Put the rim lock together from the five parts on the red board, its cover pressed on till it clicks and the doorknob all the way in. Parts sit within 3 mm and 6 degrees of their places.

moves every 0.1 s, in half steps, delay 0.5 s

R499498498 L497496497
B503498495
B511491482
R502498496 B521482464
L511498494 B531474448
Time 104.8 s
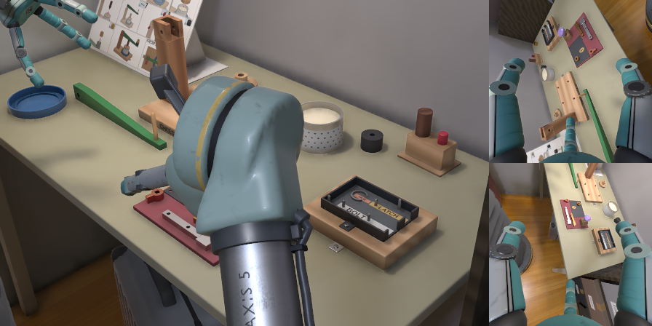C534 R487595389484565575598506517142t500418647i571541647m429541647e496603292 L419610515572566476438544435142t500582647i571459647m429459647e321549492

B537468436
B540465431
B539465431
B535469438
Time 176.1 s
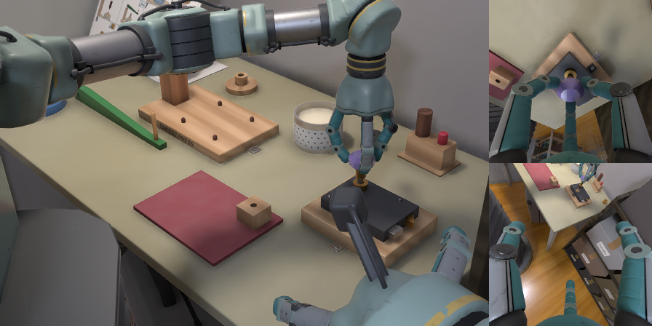C534 R524595339509565576598506483142t500418647i571541647m429541647e500603244 L541649480500600490588504547038t500526646i523487646m476487646e471593477

hold
L497492500
hold
hold
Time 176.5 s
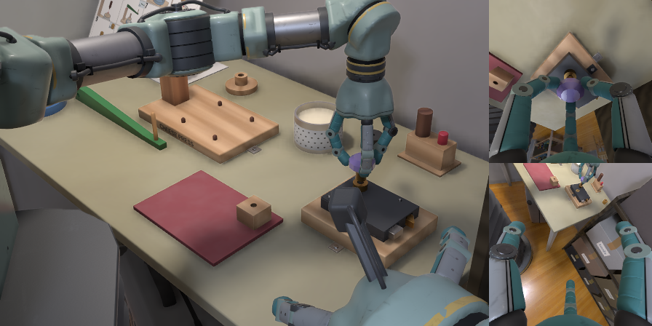C534 R524595339509565576598506483142t500418647i571541647m429541647e500603244 L541651480501600490588504547038t500526646i523487646m476487646e471594477

hold
hold
hold
Lt500481492i477513488m523514488
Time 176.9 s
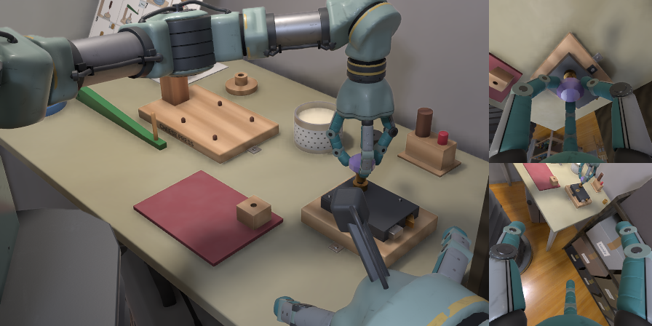C534 R524595339509565576598506483142t500418647i571541647m429541647e500603244 L541651480500600490588504547038t500527646i523487646m477486646e471594477

L497502497t500471485i466520477m534520477
L497506497t500468483i463521473m537522474
L497512497t500468482m537522473
L497516497
L496522495i463521473
L497524497
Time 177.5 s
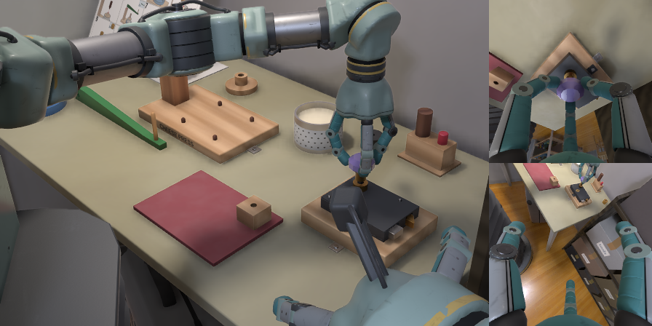C534 R524595339509565576598506483142t500418647i571541647m429541647e500603244 L541650480501600490588504547037t500526646i523487646m477486646e470594477

L497526497
L497524497
L496522495
L496526495
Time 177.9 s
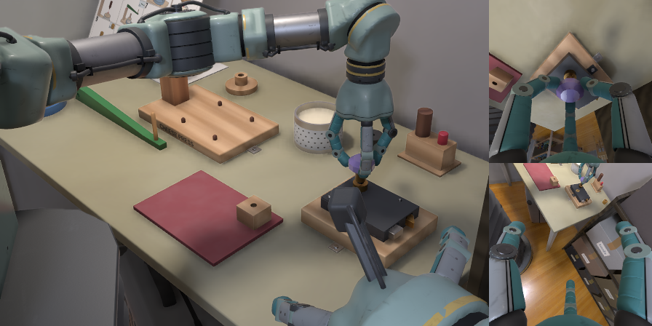C534 R524595339509565576598506483142t500418647i571541647m429541647e500603244 L541651480501600491588504548037t500525645i523487645m477486645e471594477

L496528495
L496530495
hold
hold
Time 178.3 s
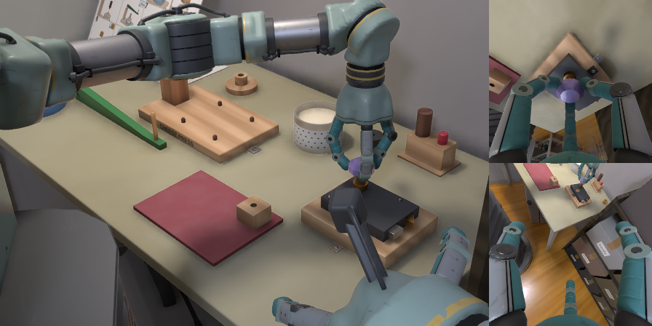C534 R524595339509565576598506483142t500418647i571541647m429541647e500603244 L541653480501600491588503548037t500525645i523487645m477486645e471595477

hold
hold
hold
hold
L498500501500500500500t500484493i479512490m521512490
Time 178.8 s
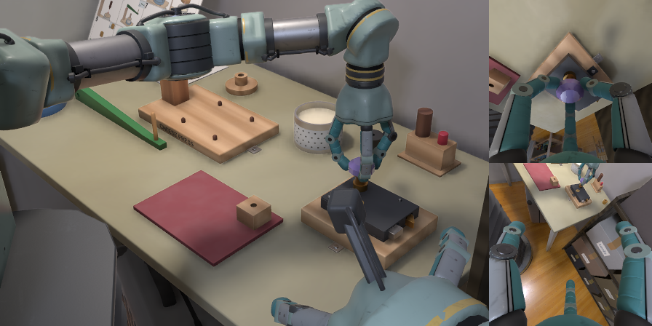C534 R524595338509564576598506483142t500418647i571541647m429541647e500603244 L541653480502600491588503548036t500525645i523487645m477486645e471595476

L497500500t500501500i499500500m501500500
Lt500501500i501500500m499500500
Lt500502500i501499500m498499500
Lt500503500i502499500m498499500
Lt500503500
L497498497m499500500
Lt500502500i501500500m498500500
L497492497t500503501i502499501m498500501
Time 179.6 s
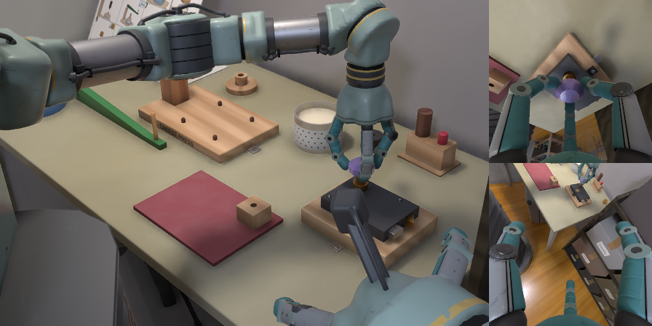C534 R524595339509565576598506483142t500418647i571541647m429541647e500603244 L542653480501600491588503548041t500527645i525485645m475484646e470595477

L496470498t500503501i502499501m498499501
L496444498503500497500i502499501m498499501
L492420496511500485500t500502500
L488408492524498472500t500501500
L480404488534498459500i501500500
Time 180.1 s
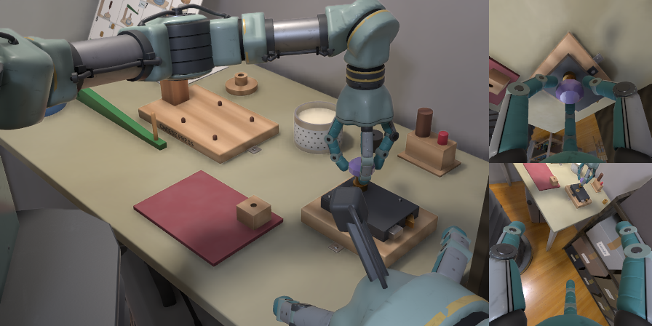C534 R524595339509565576598506483142t500418647i571541647m429541647e500603244 L542653480502600491588503548046t500530645i527484645m473484646e470595477

L473402483542498450500
L466408478542498447500
L465420477537498454500
L471438477526498465500
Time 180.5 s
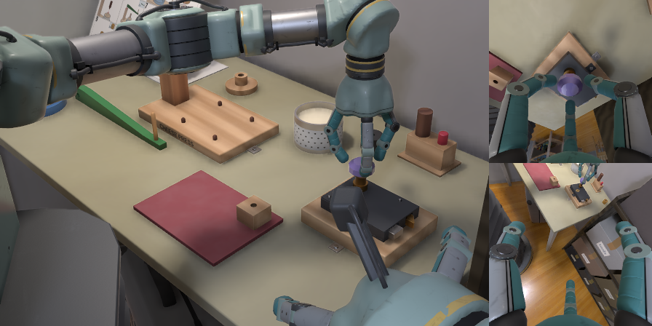C534 R524595339509565576598506483142t500418647i571541647m429541647e500603244 L541646480505600493588499548051t500533646i528483646m471483647e466592480

L480460485516500479500
hold
hold
hold
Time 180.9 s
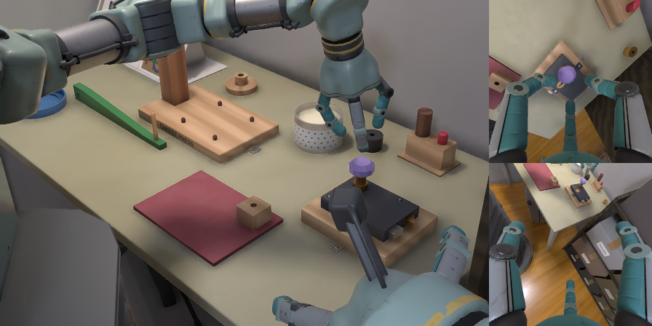C534 R524595339509565576598506483142t500418647i571541647m429541647e500603244 L538632478528595514583468546051t500534646i529483646m471483647e453590488

L497496497500500500500
hold
hold
hold
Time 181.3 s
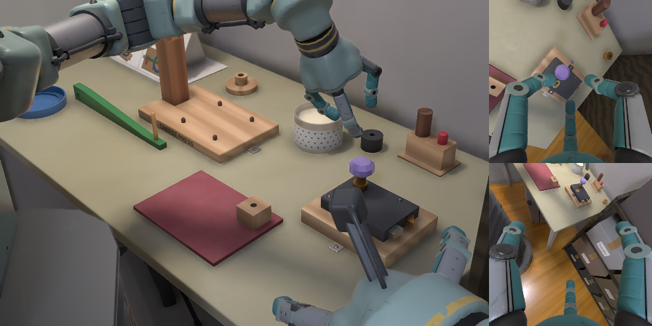C534 R524595339509565576598506483142t500418647i571541647m429541647e500603244 L536626477540589523578454542051t500534646i529483646m471483647e449589490

hold
hold
hold
hold
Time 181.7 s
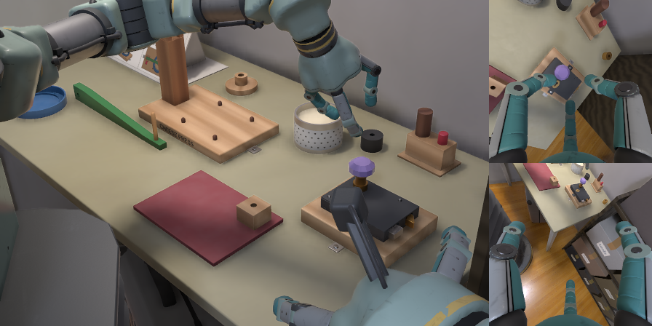C534 R524595339509565576598506483142t500418647i571541647m429541647e500603244 L536625476540589523578454542051t500534646i529483646m471483647e449589490

hold
hold
hold
hold
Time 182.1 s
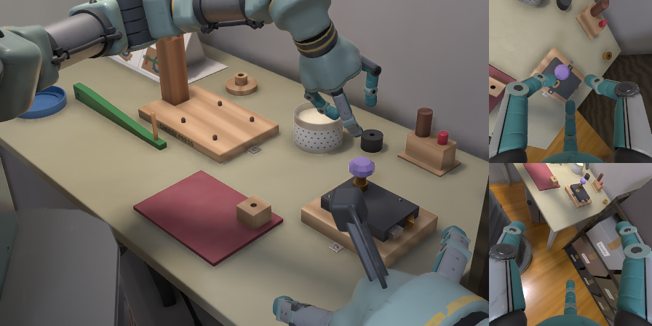C534 R524595339509565576598506483142t500418647i571541647m429541647e500603244 L536626476540589523578454542051t500534646i529483646m471483647e449589490

done
